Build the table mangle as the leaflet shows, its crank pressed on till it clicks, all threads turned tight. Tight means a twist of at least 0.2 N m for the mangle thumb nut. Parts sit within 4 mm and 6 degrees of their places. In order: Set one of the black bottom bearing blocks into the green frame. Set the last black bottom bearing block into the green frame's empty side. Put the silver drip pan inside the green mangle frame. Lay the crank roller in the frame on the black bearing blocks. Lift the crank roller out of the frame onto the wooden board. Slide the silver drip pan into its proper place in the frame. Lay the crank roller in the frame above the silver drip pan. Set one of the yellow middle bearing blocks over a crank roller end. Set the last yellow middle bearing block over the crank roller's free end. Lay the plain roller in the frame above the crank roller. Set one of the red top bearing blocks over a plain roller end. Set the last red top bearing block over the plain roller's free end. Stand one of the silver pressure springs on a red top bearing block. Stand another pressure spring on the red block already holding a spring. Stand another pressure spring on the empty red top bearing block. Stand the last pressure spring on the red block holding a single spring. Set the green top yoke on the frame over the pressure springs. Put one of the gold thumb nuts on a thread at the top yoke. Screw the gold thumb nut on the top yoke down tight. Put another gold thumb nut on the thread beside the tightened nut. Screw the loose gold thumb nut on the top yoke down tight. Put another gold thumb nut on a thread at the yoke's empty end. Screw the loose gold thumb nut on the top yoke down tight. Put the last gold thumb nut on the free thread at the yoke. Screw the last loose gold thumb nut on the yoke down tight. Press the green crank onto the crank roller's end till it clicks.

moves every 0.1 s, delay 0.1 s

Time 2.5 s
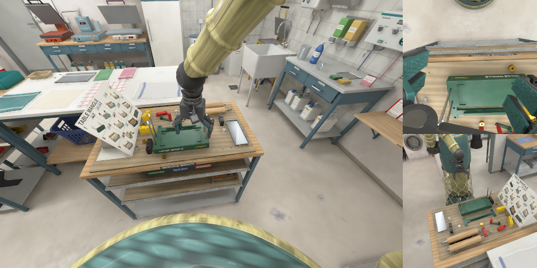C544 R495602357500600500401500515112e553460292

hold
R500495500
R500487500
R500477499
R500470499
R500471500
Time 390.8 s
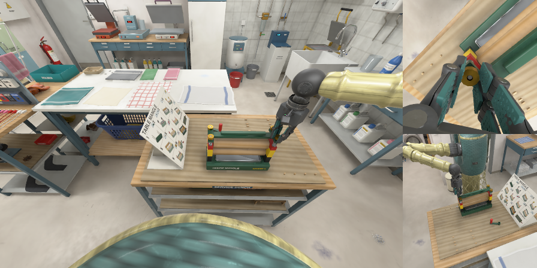C544 R584608362501600500455500589022e671529281

R499500500501553500500
R499500500500549500500e497492499
R499500500500531500500
hold
hold
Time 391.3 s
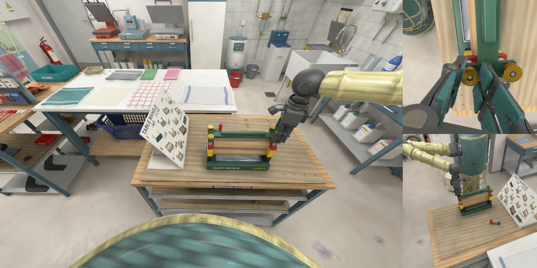C544 R584608362501600500538500593022e669524280

hold
R499500500500478500512
R499500500500457500500e504510501
R499500500500448500500
R500500500500447500500e504511501
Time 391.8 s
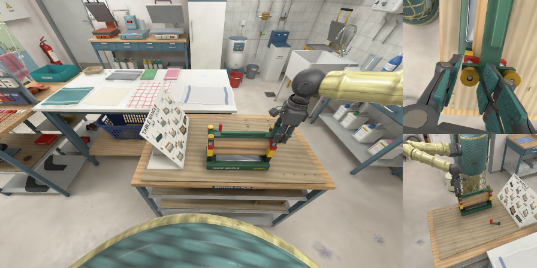C544 R584608362500600500509500600034e670526280

R500500500500447500500
R499500500500448500500e504510501
R499500500500448499500
R500500500500448499500e504511501
R499500500500447500500
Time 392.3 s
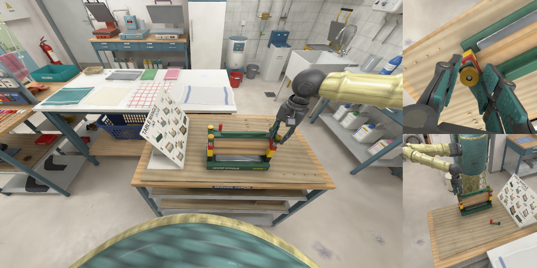C544 R584609362500600500422500563034e672531281

R500500500500447500500
R500499500500448499500e502507501
R499500500500448499500
R499500500500448500500e503509501
R499500500500447500500
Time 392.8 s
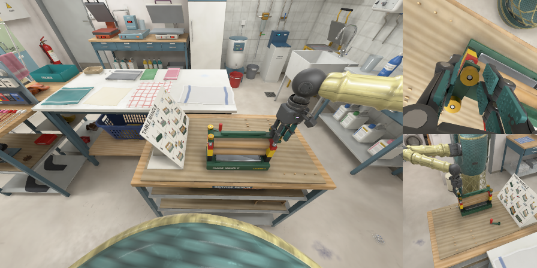C544 R584608362501600501404501471034e673535281

R500500500500447500500e502508501
R500500500500448499500
R499500500500448499500e502508501
R499499500500448500500
R500500500500448500500e502507500
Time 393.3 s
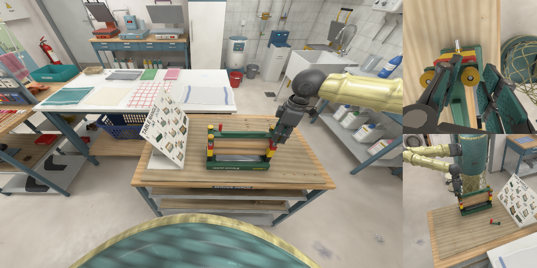C544 R584608362501600501471501404034e674539282

R500499500500447500500
R499500499500447499500e502507501
R499499500500447499500
R499500500500448500500e501507501
R499500500500448500500
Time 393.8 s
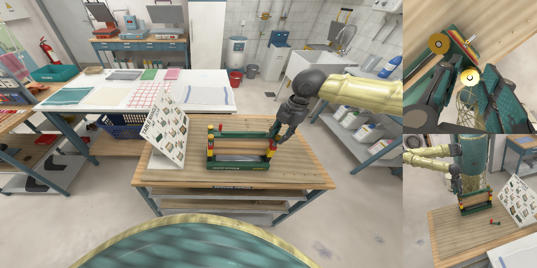C544 R584608362500600501563500423034e675542282

R500500500500448499500e502507501
R500499500500448499500
R499500500500447500500e501507501
R499500500500451500500
R500500499500469500500
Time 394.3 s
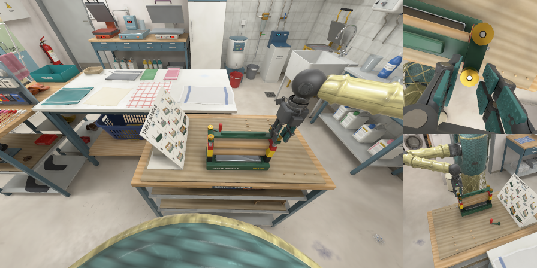C544 R584608362500600501600500509034e676546283

hold
R499500500
hold
hold
hold
R499499500500522500481e500499500
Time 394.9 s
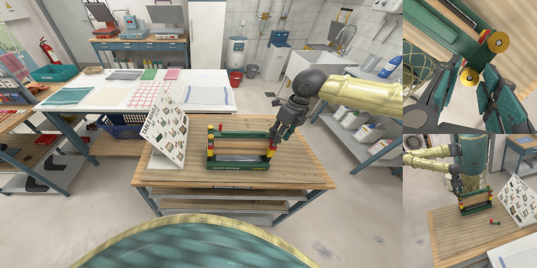C544 R584608362500600501593500536034e676546283

R499499500500543500500
R499500500500552500500e500496499
R499500500500552500500
R499500500500552501500
R499500500500553501500e499495499
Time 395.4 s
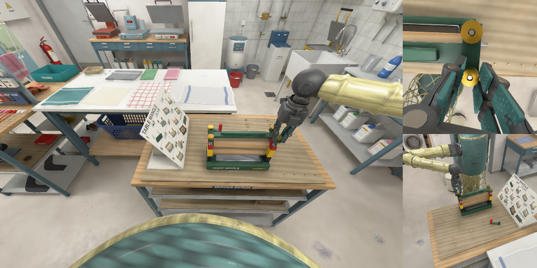C544 R584608362500600501594500467022e675544283

R499500500500553500500
R499500500500553500500e499496500
R499500500500552500500
R499499500500552500500e499495499
R499499500500553501500
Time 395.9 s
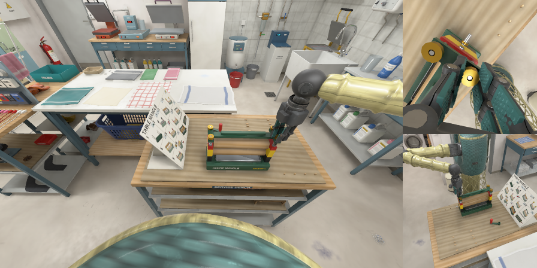C544 R584609362500600500525500403022e675541282

R499499500501553501500e499495498
R499499500500552500500
R499499500500552500500e498494500
R499499500500553500500
R499499500500553500500e499494499
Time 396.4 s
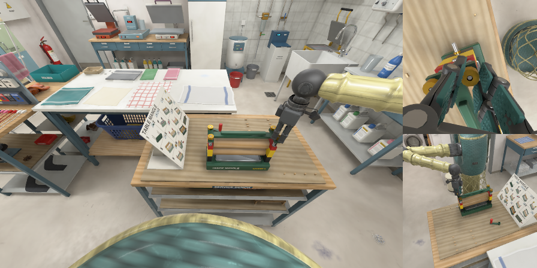C544 R584608362500600500434501425022e674538282

R499499500500553501500
R499499501501552501500e498493498
R499499501501552500500
R499499501500553500500e499494499
R499499501500553501500
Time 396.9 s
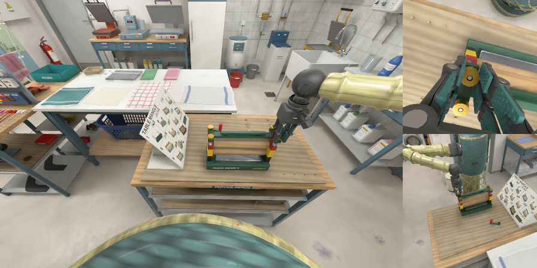C544 R584608362500600500401500513022e673533281

R499499500500552501500e498492498
R499499500501553500500e498492498
R499499500501553500500
R499499500501552501500e497491498
R499499500500552501500e497491498
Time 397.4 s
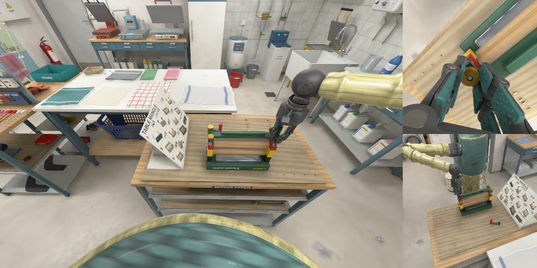C544 R584609362501600500456500590022e671529281

R499499500500553501500e497492499
R499499500500549500500
R499499500500531500500
hold
hold
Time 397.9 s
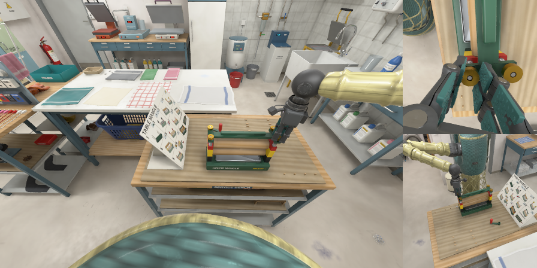C544 R584609362500600500538500593022e669524280

hold
R499499500500478500512e503508500
R499499500500457500500
R499499500500448500500e504511501
R499499500500447499500
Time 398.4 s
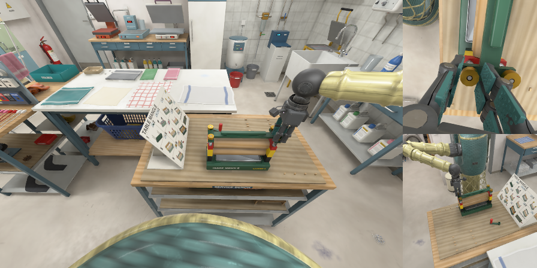C544 R584608362500600500510500600034e670526280

R500500500500447499500e504511502
R499500500500448500500
R500501500500448500500e504511501
R500500500500448500500
R499500500500447499500e503509501
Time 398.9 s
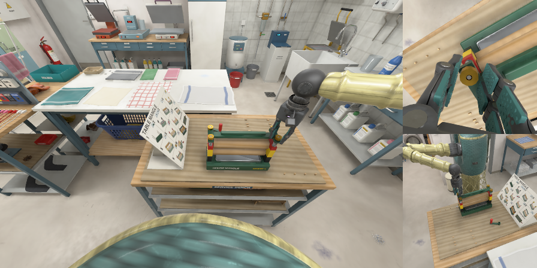C544 R584608362500600501423500563034e672531281

R499499500500447499500
R500500499500448499500e502508501
R500500500500448500500
R499500500500447500500e503509501
R499500500500447500500
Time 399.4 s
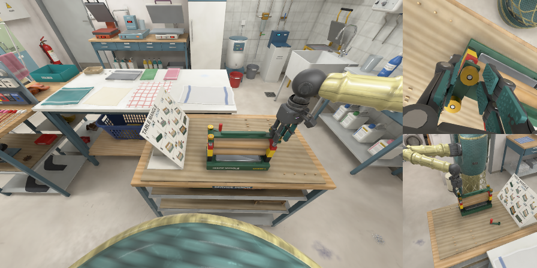C544 R584608362500600501404500471034e673535281

R500500500500448499500e502508501
R500499500500448499500
R499500500500447500500e501506501
R499500500500448500500e502508501
R499500500500448499500
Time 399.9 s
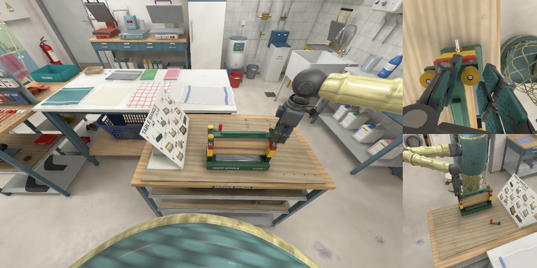C544 R584608362500600501471501404034e674539282

R500500500500447499500e501506501
R499500500500447499500
R499499500500448500500e502509501
R499499500500448500500
R500501499500447500500
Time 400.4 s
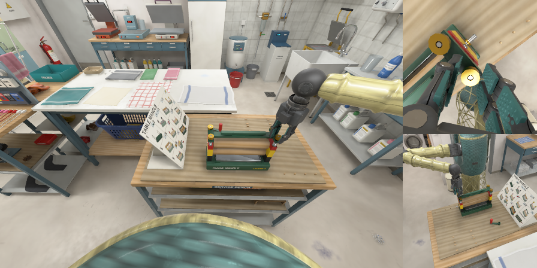C544 R584608362500600501563500422034e675543282

R500500500500447499500e502506500
R499499500500448499500
R499500500500448500500e501506501
R500499500500451500500
R500500499500469500500
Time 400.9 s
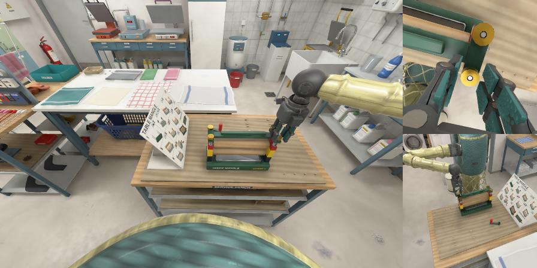C544 R584608362500600501600500509034e676546283

hold
R499500500
hold
R500500500500504500481
R499500500500521500500e500500500
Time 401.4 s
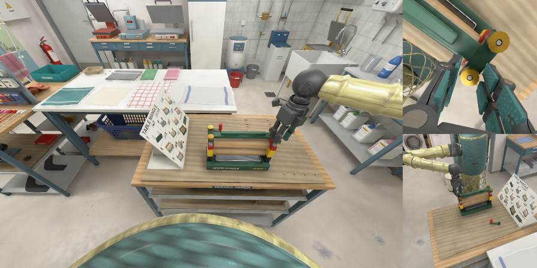C544 R584609362500600501594500535034e676546283

R499499500500540500500
R499499500500549500500e499496500
R499499500500551500500
R499499500500551500500e499496500
R499499500500551500500
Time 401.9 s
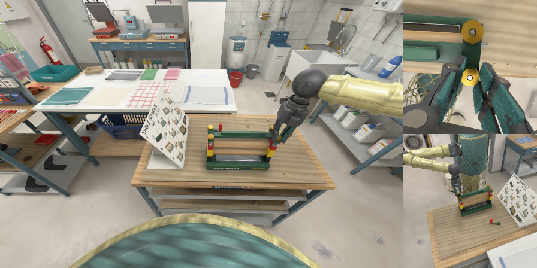C544 R584609362500600501595500468023e675544282

R499499500500551500500e500496499
R499499500500551500500
R499499500500551501500
R499499500500551501500e498493499
R499499500500551500500e500497499
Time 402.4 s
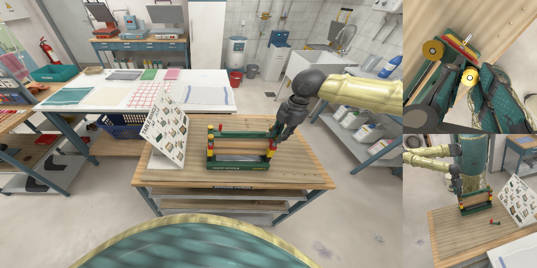C544 R584609362500600500529500404023e675541282

R499499500500551500500
R499499500500552500500e499494499
R499499500500552500500
R499499500500551500500e499494499
R499499500500551500500
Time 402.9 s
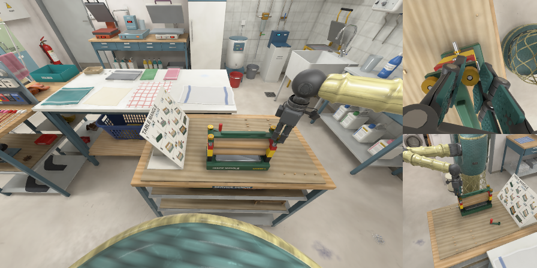C544 R584609362500600500439501421023e674538282

R499499500500551501500e498493499
R499499500501551501500
R499499500501551500500e498494499
R499499500500548500500
R499499500500541501500
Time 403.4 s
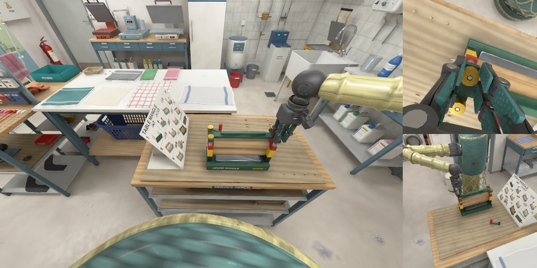C544 R584609362501600501400501504023e673534281

R499499500500534501500e499496499
R499499500500530500500
R499499500500529500500
R499499500500530501500e499497499
R499499500500530501500
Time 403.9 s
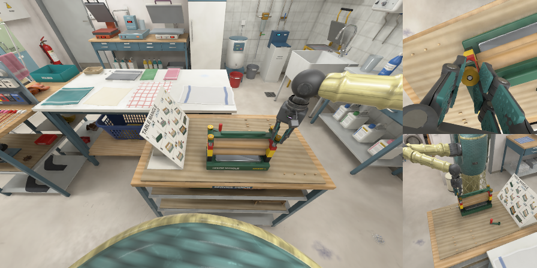C544 R584609362501600501423500563023e672531281

R499499500500530500500e499496499
R499499500500530500500
R499499500500530500500
R499499500500528500500e499497500
R499500500500499500500
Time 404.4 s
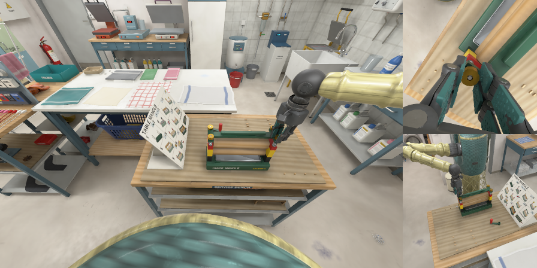C544 R584609362500600500468500595023e671528281

hold
hold
hold
R499500500500499500504
R499500500500499500524
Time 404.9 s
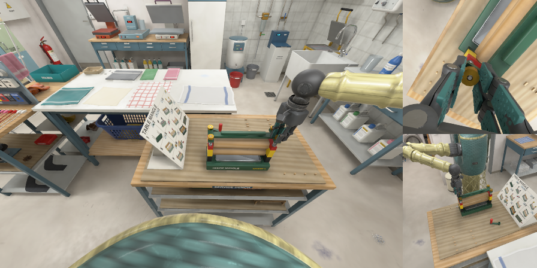C544 R584609362500600500467500594022e671529281

hold
hold
hold
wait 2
R500499500500500500469
hold
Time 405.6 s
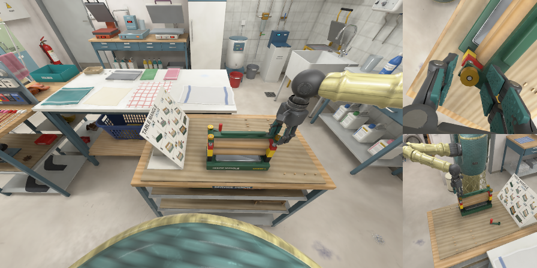C544 R584609362500600500466500594046e671529281

hold
R499500500
hold
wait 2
R499500500500501500504
hold
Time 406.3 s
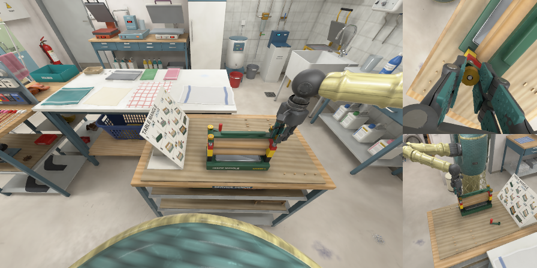C544 R584609362500600500466500594022e671529281

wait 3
R499500500500502500500
R499500500500503500500
R499500500500504500500
R499500500500505500500
hold
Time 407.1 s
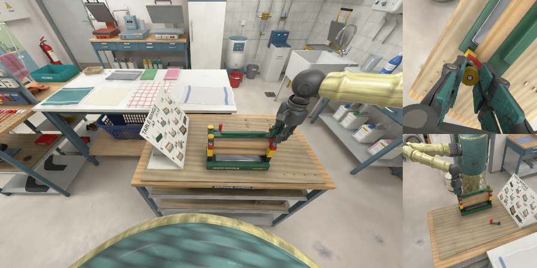C544 R584609362500600500468500595022e671529281

R499500500500503500500
R499500500500503500500
R499500500500503500500
hold
R499500500500500500500
